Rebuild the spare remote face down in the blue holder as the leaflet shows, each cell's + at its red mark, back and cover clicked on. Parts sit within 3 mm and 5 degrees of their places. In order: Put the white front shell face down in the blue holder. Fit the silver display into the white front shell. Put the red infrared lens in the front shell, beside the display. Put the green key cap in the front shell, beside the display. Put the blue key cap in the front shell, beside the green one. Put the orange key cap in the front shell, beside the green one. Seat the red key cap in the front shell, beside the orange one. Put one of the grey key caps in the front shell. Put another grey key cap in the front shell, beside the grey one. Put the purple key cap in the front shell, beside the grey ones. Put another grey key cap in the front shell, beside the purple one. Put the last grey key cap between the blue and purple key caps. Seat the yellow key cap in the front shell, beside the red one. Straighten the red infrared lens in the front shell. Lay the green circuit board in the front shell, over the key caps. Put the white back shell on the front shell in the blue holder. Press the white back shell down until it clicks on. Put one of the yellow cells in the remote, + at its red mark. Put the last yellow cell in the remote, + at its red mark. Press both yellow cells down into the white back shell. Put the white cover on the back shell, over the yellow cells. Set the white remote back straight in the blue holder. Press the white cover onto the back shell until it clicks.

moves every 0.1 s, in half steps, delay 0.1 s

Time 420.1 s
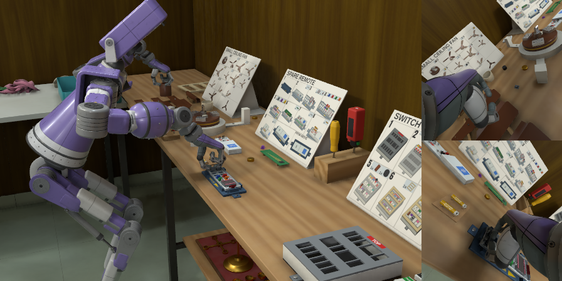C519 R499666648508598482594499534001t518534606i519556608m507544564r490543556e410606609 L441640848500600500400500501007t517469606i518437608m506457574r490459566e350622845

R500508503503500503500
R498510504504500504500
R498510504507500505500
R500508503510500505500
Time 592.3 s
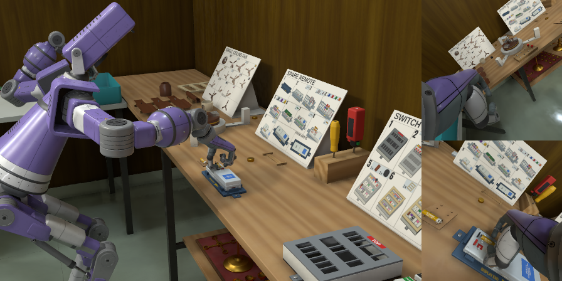C519 R506662645499600502593501538012t517526606i519562607m506544568r489542560e432611580 L360621804500600500404500473008t518470606i518436608m506457574r490459566e290624775

R485434529t500504500i499501501m500499505r501499505
R471436552499502499500m500499504r501499504
R457460578t500502500m500500502r500499503e534492523
R450498592497502500500m500500501e545496533
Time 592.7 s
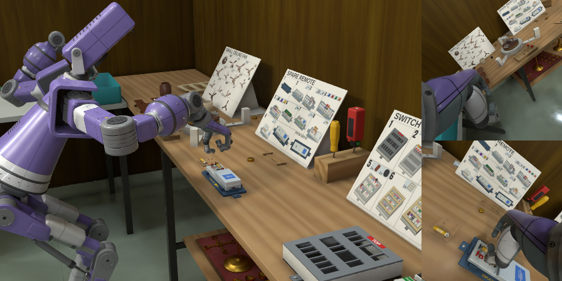C519 R500650655500600502593500537008t517530607i518563608m506543573r490541565e436609582 L360621804500600500404500473008t518470606i518436608m506457574r490459566e290624775

R453538589497502500500
R457566578497502500500m500500501
R470568553
R482550531
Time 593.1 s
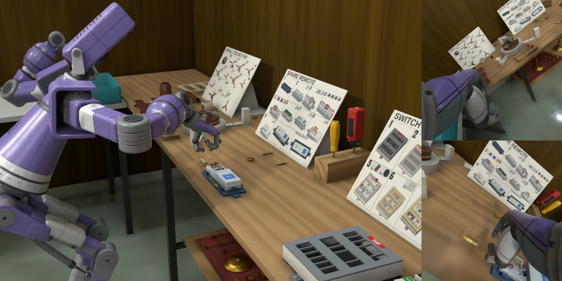C519 R492660670500600500593500536007t517531607i518563608m506543574r490540566e445612589 L360621804500600500404500473008t518470606i518436608m506457574r490459566e290624775

R492530515
hold
R500500500
hold
